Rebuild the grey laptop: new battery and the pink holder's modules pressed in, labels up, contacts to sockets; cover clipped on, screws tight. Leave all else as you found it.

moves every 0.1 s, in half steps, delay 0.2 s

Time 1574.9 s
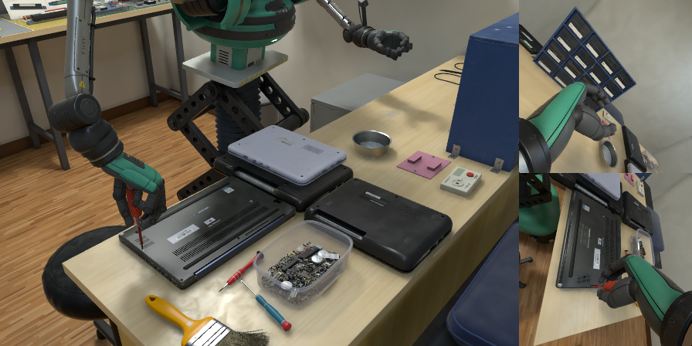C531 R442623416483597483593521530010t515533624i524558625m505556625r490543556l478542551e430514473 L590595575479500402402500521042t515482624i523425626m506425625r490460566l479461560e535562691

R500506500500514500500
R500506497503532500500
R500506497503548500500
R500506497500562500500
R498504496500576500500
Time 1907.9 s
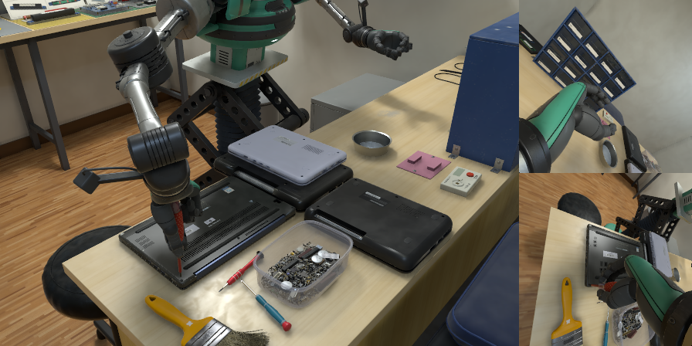C531 R463622396516597484468520592010t516533624i524558625m506557625r490544556l478542550e444564459 L590594575479500402402500521042t515482624i523425626m506425625r490460566l479461560e535562691

R498500499499394502500
R498500499499394502500
R500498497498394499500
R501498498498394499500
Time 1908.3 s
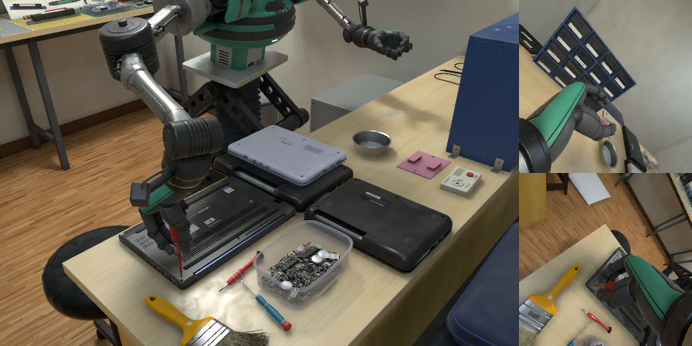C531 R463622396522598500412520543010t516533624i524558625m506557625r490544556l478542550e440559460 L590594575479500402402500521042t515482624i523425626m506425625r490460566l479461560e535562691

R500500500498394499500
R500500500500396500500
R500498497500396500500
R500498497498396499500
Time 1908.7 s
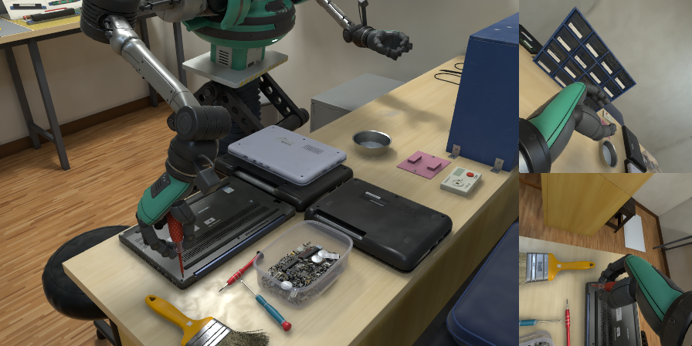C531 R463623396516597515407520468010t516533624i524558625m506557625r490544556l478542550e433542462 L590594575479500402402500521042t515482624i523425626m506425625r490460566l479461560e535562691

R500498497497396497500
R500498497497394497500
R500498497498394499500
R501498496498400499500
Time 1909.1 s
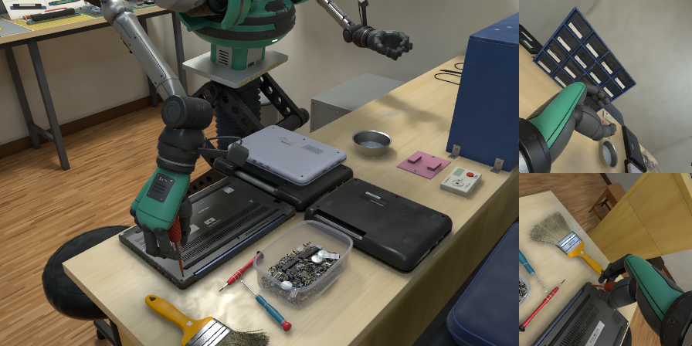C531 R463623396501597523456521413010t516533624i524558625m506557625r490544556l478542550e431527466 L590594575479500402402500521042t515482624i523425626m506425625r490460566l479461560e535562691

R501498496498408496500
R501498496497436497500
R500498497498470499500
hold
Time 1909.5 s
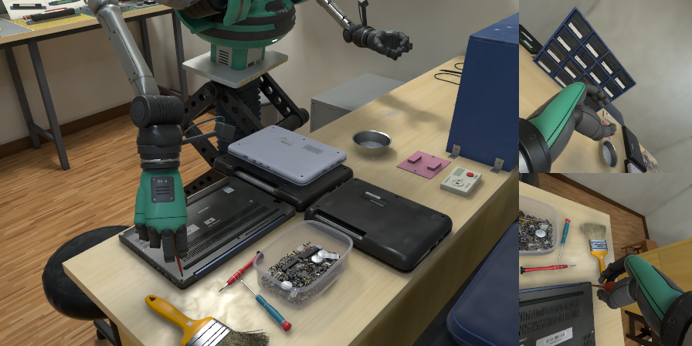C531 R462623395487597518522521405010t516533624i524558625m506557625r490544556l478542550e428523470 L590595575478500402402500522042t515482624i523425626m506425625r490460566l479461560e535562691

hold
R501502498
R500506497
R500506497
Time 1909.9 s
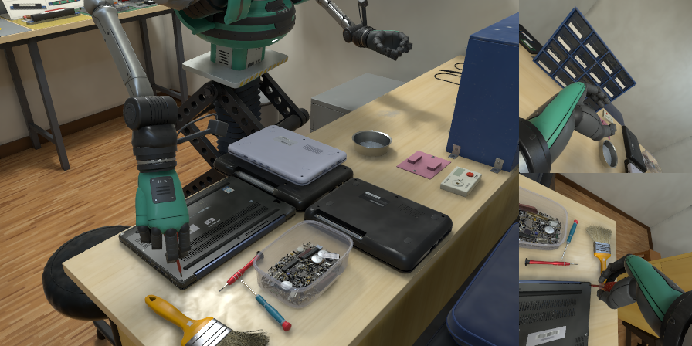C531 R462623395486597517529521407010t516533624i524558625m506557625r490544556l478542550e427523471 L590595575478500402402500522042t515482624i523425626m506425625r490460566l479461560e535562691

hold
R502502501
R502504501
R500504500
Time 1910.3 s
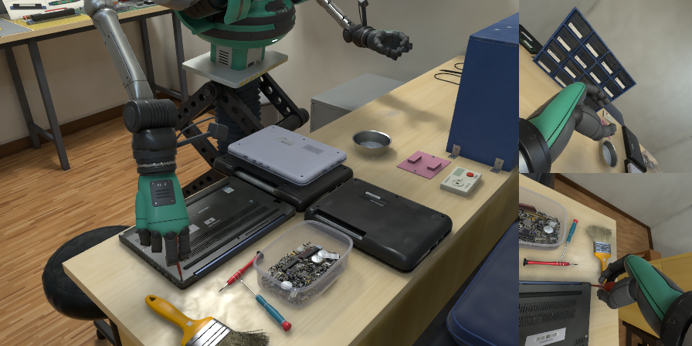C531 R462624394486597517529521407010t516533624i524558625m506557625r490544556l478542550e427524470 L590594575479500402402500521042t515482624i523425626m506425625r490460566l479461560e535562691

hold
hold
R500502500
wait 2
R500502500500508500500
R498504499500524500500
R497504500502540501500
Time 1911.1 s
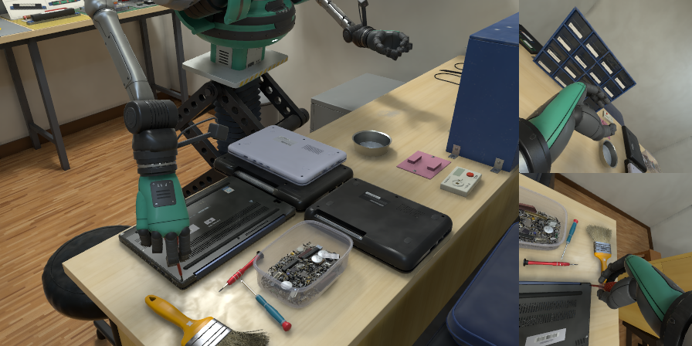C531 R462624394486598517529521407010t516533624i524558625m506556625r490544556l478542550e427524470 L590595575479500402402500521042t515482624i523425626m506425625r490460566l479461560e535562691

R499504502502554501500t501517494m500494497
R497506500500562500500
R497506500500560500500
R499506502502546501500
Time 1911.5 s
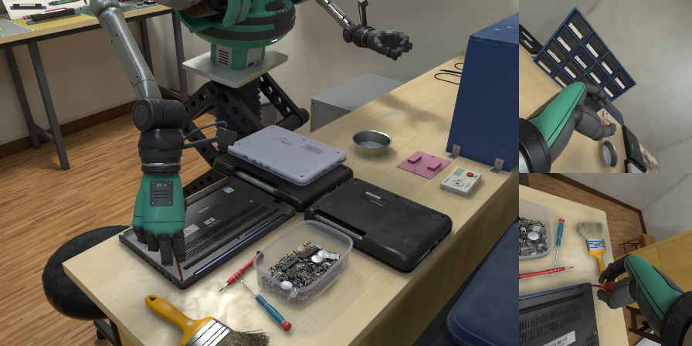C531 R462624394491597520504521402010t516533624i524558625m506556625r490544556l478542550e429524469 L590595575479500402402500521042t515482624i523425626m506425625r490460566l479461560e535562691

R500506500502524501500
R500506500
hold
hold
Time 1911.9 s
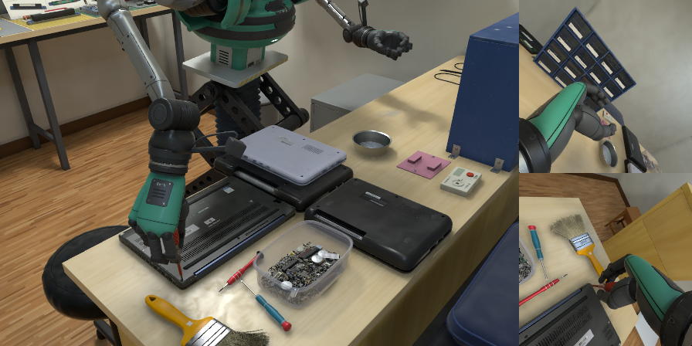C531 R462624395498598522473521406010t515532624i524558625m506556624r490544556l478542550e431525467 L590595575479500402402500521042t515482624i523425626m506425625r490460566l479461560e535562691

R499504502
R499502504
hold
hold
hold
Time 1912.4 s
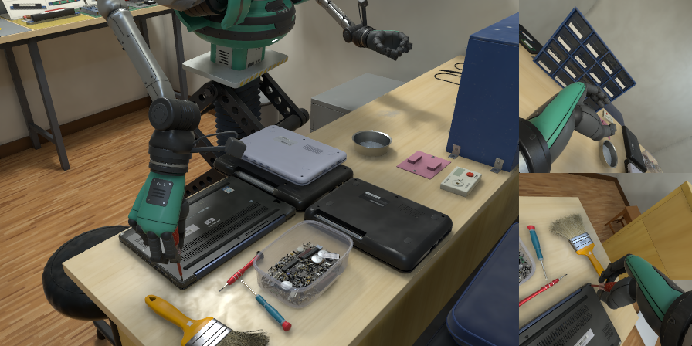C531 R462624395498597522472521406010t515532624i524558625m506556624r490544556l478542550e431524467 L590595575479500402402500521042t515482624i523425626m506425625r490460566l479461560e535562691

R499502502500508500500
R499504502500522500500
R497504503502540501500
R497506503503556500500
R497506503503562500500
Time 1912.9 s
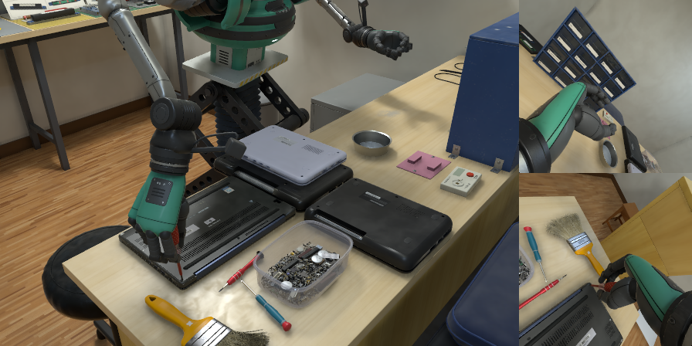C531 R462624395499598522468520407010t515532624i524558625m506556624r490544556l478542550e431524467 L590594575479500402402500521042t515482624i523425626m506425625r490460566l479461560e535562691

R497504503502560501500
R499504502502544501500
R500504500500522500500
hold
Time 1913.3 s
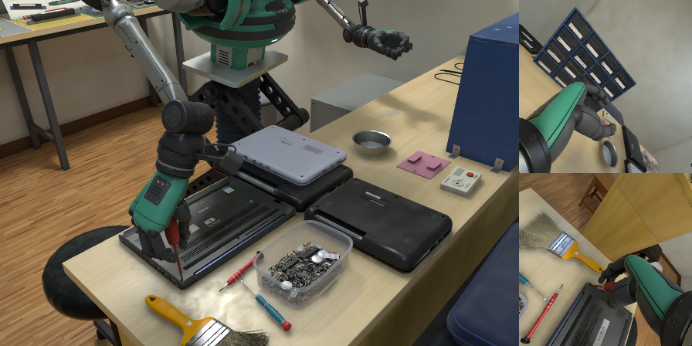C531 R462624396509597521432521430010t515532624i524558625m506556624r490544556l478542550e432529465 L590595575479500402402500521042t515482624i523425626m506425625r490460566l479461560e535562691

hold
R500504500502502501500
R499506502502516501500
R499506502500532500500
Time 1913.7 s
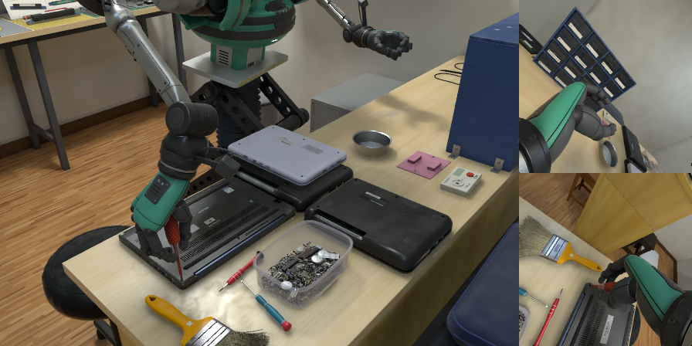C531 R462624396511598519425521437010t515532624i524558625m506556624r490544556l478542550e433530464 L590594575479500402402500521042t515482624i523425626m506425625r490460566l479461560e535562691

R499506502500548500500
R499504502500558500500
R499504502502562501500
R500506503502556501500
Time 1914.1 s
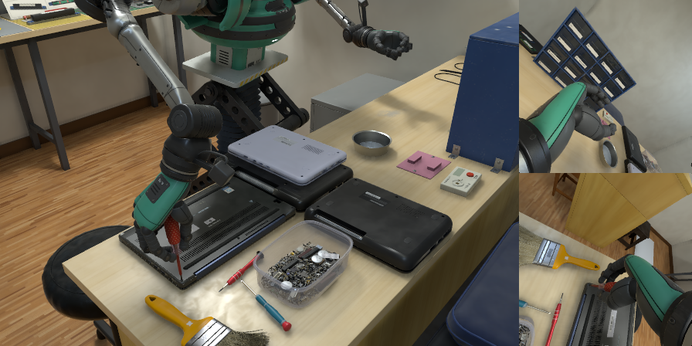C531 R462624396514598517414521453010t515532624i524558625m506556624r490544556l478542550e433534463 L590595575479500402402500521042t515482624i523425626m506425625r490460566l479461560e535562691

R499506502500534500500
hold
hold
hold
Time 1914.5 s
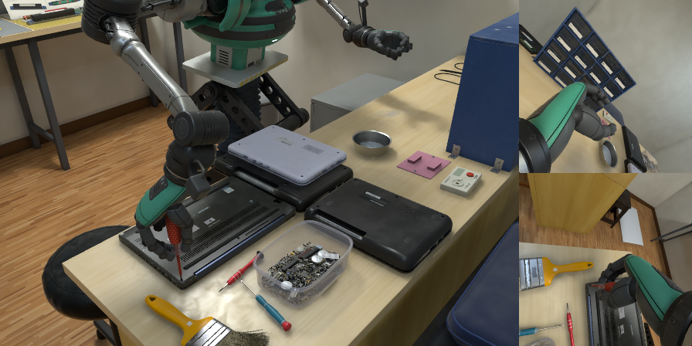C531 R462624396519598510403520487010t515532624i524558625m506556624r490544556l478542550e434543462 L590595575479500402402500521042t515482624i523425626m506425625r490460566l479461560e535562691

R500504500502510501500
R502506501502524501500
R502504501500540500500
R502504501500554500500
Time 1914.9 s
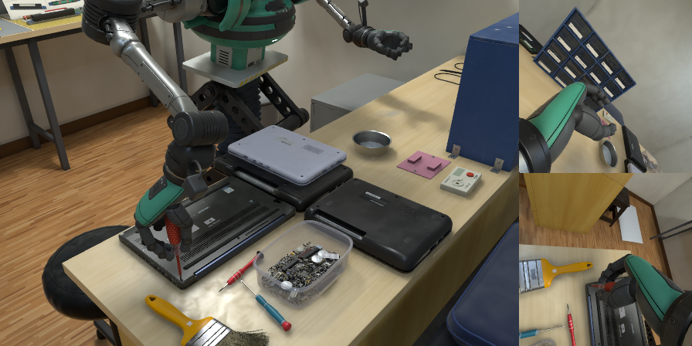C531 R462624396519598510403520490010t515532624i524558625m506556624r490544556l478542550e434544462 L590595575479500402402500521042t515482624i523425626m506425625r490460566l479461560e535562691

R503504503500562500500
R503504503501560498500
R502504501502546501500
R502504501
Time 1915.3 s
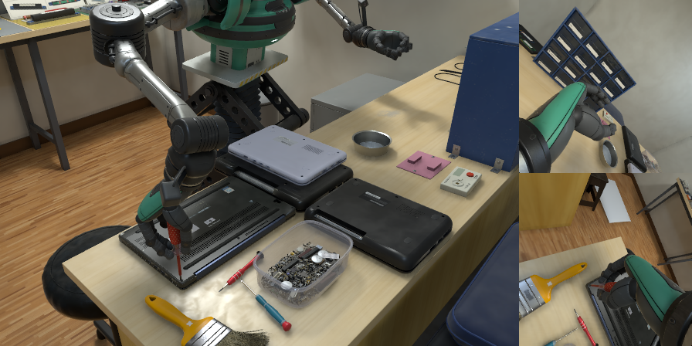C531 R462624396522598502405520525010t515532624i524558625m506556624r490544556l478542550e436554461 L590595575478500402402500522042t515482624i523425626m506425625r490460566l479461560e535562691

R502506501500506500500
hold
hold
hold
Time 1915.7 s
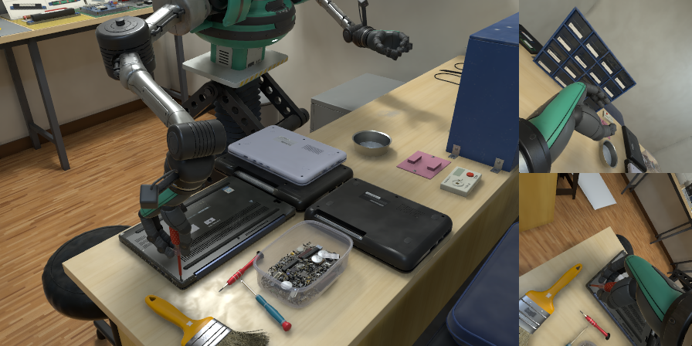C531 R463624396521598498412520544010t515532624i524558625m506556624r490544556l478542550e438559461 L590595575479500402402500521042t515482624i523425626m506425625r490460566l479461560e535562691

R500504500502508501500
R500504500502524501500
R503506500501540498500
R503506500501554498500
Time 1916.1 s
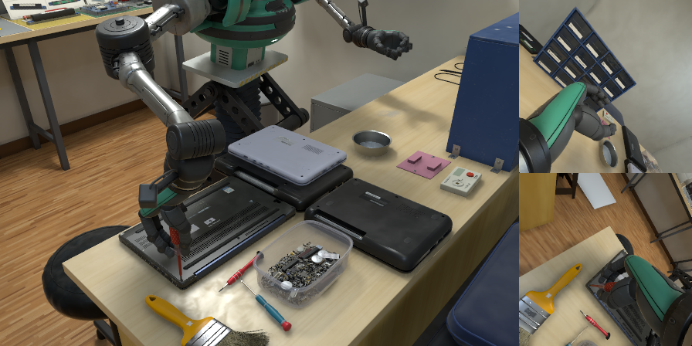C531 R463624397521598498413520546010t515532624i524558625m506556624r490544556l478542550e438559461 L590595575479500402402500521042t515482624i523425626m506425625r490460566l479461560e535562691

R503504500500560500500
R503504500500560500500
R503504500500546500500
R500504500502524501500t502518494
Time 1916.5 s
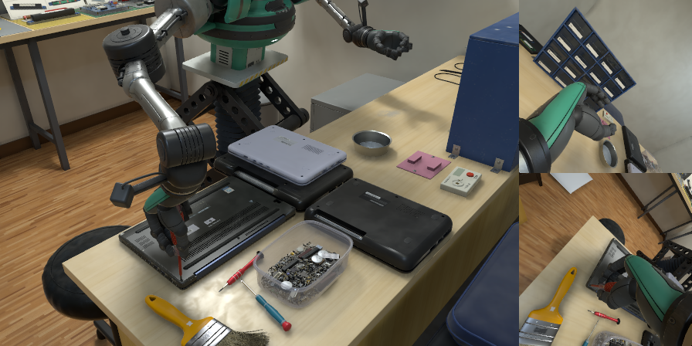C531 R463625396519598490435520573010t515532624i524558625m506556624r490544556l478542550e442563460 L590594575479500402402500521042t515482624i523425626m506425625r490460566l479461560e535562691

R500504500
hold
hold
R500506500500508500500
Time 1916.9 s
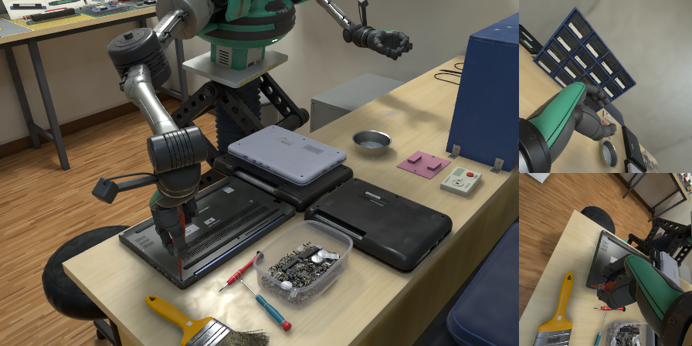C531 R463625396516598487451520585010t516532624i524558625m506556624r490544556l478542550e444565460 L590595575479500402402500521042t515482624i523425626m506425625r490460566l479461560e535562691

R500506500501522498500
R500504500501540498500
R503504500500554500500
R503506500500560500500
